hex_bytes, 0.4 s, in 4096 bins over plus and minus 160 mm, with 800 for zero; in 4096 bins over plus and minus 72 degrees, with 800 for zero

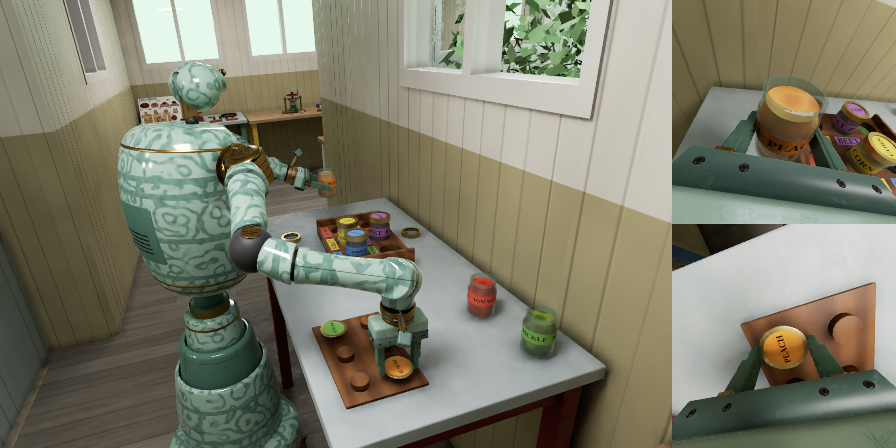R 90 628 700, 0 100 1, -97 0 -23, 62. L -65 493 1522, 93 35 7, 8 0 -100, 67. Base. Camera 662, -2 40 92, 100 6 0

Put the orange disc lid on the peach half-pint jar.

7957D87327FD8007F2837800800800800800800805800800800
